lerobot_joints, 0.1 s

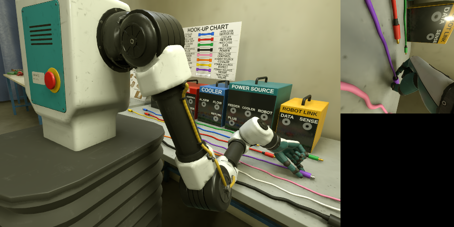R joints 8 20 92 -31 -67 3, 455 -494 12, -15 -73 -67, 98 -20 0, 13, tips 14 27 125, 15 67 126, 6 44 74, -10 40 66, -22 39 60. Torso joints 319. Base. Camera -285 -423 377, 81 51 -28, 54 -84 3
{"j1.pos": 8.0, "j2.pos": 19.7, "j3.pos": 92.0, "j4.pos": -31.1, "j5.pos": -66.6, "j6.pos": 3.4, "grip.pos": 13, "thumb_x.pos": 14.2, "thumb_y.pos": 27.4, "thumb_z.pos": 124.6, "index_x.pos": 14.9, "index_y.pos": 66.5, "index_z.pos": 125.6, "middle_x.pos": 6.5, "middle_y.pos": 43.5, "middle_z.pos": 74.4, "ring_x.pos": -9.7, "ring_y.pos": 40.2, "ring_z.pos": 65.8, "little_x.pos": -21.5, "little_y.pos": 39.1, "little_z.pos": 59.7, "t1.pos": 318.7, "forward.pos": 0.0, "left.pos": 0.0, "turn_left.pos": 0.0}

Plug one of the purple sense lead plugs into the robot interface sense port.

{"j1.pos": 7.9, "j2.pos": 19.7, "j3.pos": 91.8, "j4.pos": -30.6, "j5.pos": -66.5, "j6.pos": 3.4, "grip.pos": 4, "thumb_x.pos": 15.3, "thumb_y.pos": 34.4, "thumb_z.pos": 124.6, "index_x.pos": 15.9, "index_y.pos": 60.5, "index_z.pos": 125.6, "middle_x.pos": 6.4, "middle_y.pos": 43.5, "middle_z.pos": 73.8, "ring_x.pos": -9.7, "ring_y.pos": 40.2, "ring_z.pos": 65.8, "little_x.pos": -21.3, "little_y.pos": 39.1, "little_z.pos": 59.8, "t1.pos": 318.6, "forward.pos": 0.0, "left.pos": 0.2, "turn_left.pos": 0.0}
